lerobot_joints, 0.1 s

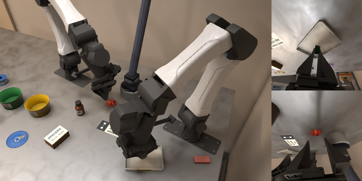R joints 74 -16 136 37 72 -37, 104 -50 52, -19 45 -87, -91 -41 -1, 50. L joints 27 -19 140 42 90 1, 241 210 32, 26 -12 -96, 43 90 0, 14. Camera 561 405 641, -61 -42 -67, -56 83 0
{"right_j1.pos": 73.7, "right_j2.pos": -16.2, "right_j3.pos": 135.7, "right_j4.pos": 37.4, "right_j5.pos": 71.9, "right_j6.pos": -36.6, "right_grip.pos": 66, "left_j1.pos": 26.6, "left_j2.pos": -19.1, "left_j3.pos": 140.5, "left_j4.pos": 42.0, "left_j5.pos": 90.4, "left_j6.pos": 0.8, "left_grip.pos": 18}

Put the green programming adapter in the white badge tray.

{"right_j1.pos": 70.2, "right_j2.pos": -20.5, "right_j3.pos": 131.6, "right_j4.pos": 46.7, "right_j5.pos": 70.7, "right_j6.pos": -39.9, "right_grip.pos": 66, "left_j1.pos": 26.6, "left_j2.pos": -17.9, "left_j3.pos": 142.6, "left_j4.pos": 38.7, "left_j5.pos": 90.4, "left_j6.pos": 0.9, "left_grip.pos": 5}
